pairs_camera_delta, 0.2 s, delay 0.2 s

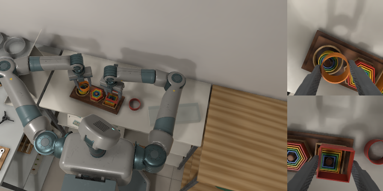R -178 -2 1695, -3 43 90, 93 35 -13, 71. L -360 -63 1718, -3 43 90, 98 -18 12, 61. Base. Camera 1633, 4 -43 -90

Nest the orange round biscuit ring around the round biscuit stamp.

R: position x=-20 y=+6 z=-2 rotation rx=+0.0 ry=-0.7 rz=-0.5 grip=-4 | L: position x=-20 y=+1 z=+0 rotation rx=+0.0 ry=-0.3 rz=+0.1 grip=-4 | base forward=+0 left=+0 turn_left=+0.0
